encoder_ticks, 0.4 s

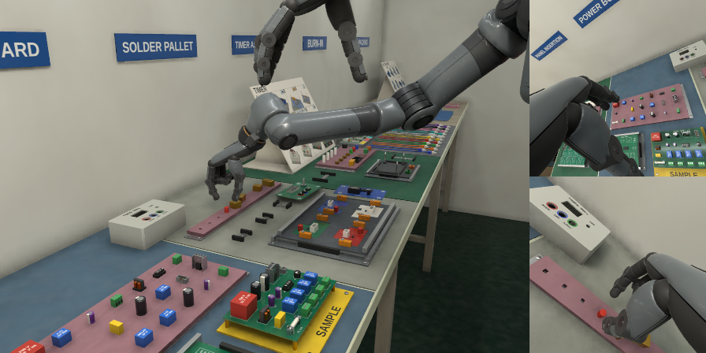R joints 33 29 -32 74 12 -65 55, 697 -263 57, 0 0 -100, 94 -35 0, 16, tips 17 24 124, 26 69 125, 6 43 75, -13 40 66. L joints 54 64 -37 132 57 -95 68, 532 142 363, 0 0 -100, -100 0 0, 96, tips 17 13 122, 29 -106 123, 6 -107 125, -18 -107 121. Torso joints 708. Base. Camera 577 710 401, 3 -95 -30, -100 -3 -1
2418,2383,1679,2887,2188,1311,2668,16,17,24,124,26,69,125,6,43,75,-13,40,66,2662,2780,1631,3549,2697,964,2819,96,17,13,122,29,-106,123,6,-107,125,-18,-107,121,708,0,0,2048

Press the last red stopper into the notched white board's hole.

2413,2371,1670,2853,2174,1345,2677,7,17,30,124,26,64,125,6,44,74,-13,40,67,2662,2780,1631,3549,2698,964,2819,96,17,13,122,29,-106,123,6,-107,125,-18,-107,121,708,0,0,2048
